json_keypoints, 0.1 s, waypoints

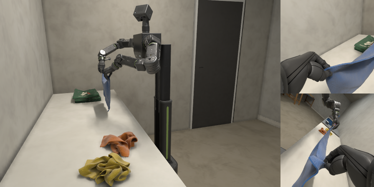R 402 -256 1125, 1 9 -100, 19 98 9, 0, tips 12 43 100, 18 54 106, 4 44 103, -11 43 103, -23 44 92. L 408 107 1127, 0 -42 -91, -98 18 -8, 0, tips 14 -37 104, 19 -45 106, 3 -42 106, -11 -38 102, -24 -40 92. Base. Camera 617 1641 1372, -29 -93 -24, -95 30 -2
{"right": {"points": [400.9, -266.3, 1245.0, 400.5, -265.7, 1124.6, 404.3, -246.1, 1126.4], "thumb": [12.3, 42.9, 100.5], "index": [17.6, 53.8, 106.5], "middle": [4.2, 44.2, 103.1], "ring": [-10.8, 43.2, 102.5], "little": [-23.3, 44.4, 92.1]}, "left": {"points": [408.5, 157.4, 1235.5, 398.6, 108.4, 1125.9, 418.2, 104.8, 1127.6], "thumb": [13.9, -36.6, 104.1], "index": [19.0, -45.4, 106.5], "middle": [3.2, -41.9, 105.5], "ring": [-10.6, -38.1, 101.6], "little": [-23.5, -39.9, 92.0]}, "base": [0.0, 0.0, 0.000]}

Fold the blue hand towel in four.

{"right": {"points": [403.3, -269.2, 1217.9, 402.9, -268.2, 1097.4, 406.7, -248.7, 1099.3], "thumb": [18.3, 69.6, 81.7], "index": [16.6, 27.0, 93.9], "middle": [4.3, 39.1, 100.2], "ring": [-10.8, 43.6, 102.5], "little": [-23.2, 44.4, 92.1]}, "left": {"points": [410.2, 161.1, 1214.9, 400.3, 110.7, 1106.0, 419.9, 107.0, 1107.8], "thumb": [18.8, -74.6, 76.8], "index": [14.7, -18.6, 92.0], "middle": [4.5, -29.1, 97.8], "ring": [-10.6, -38.8, 101.6], "little": [-23.5, -39.8, 92.0]}, "base": [-0.1, -0.6, 0.000]}
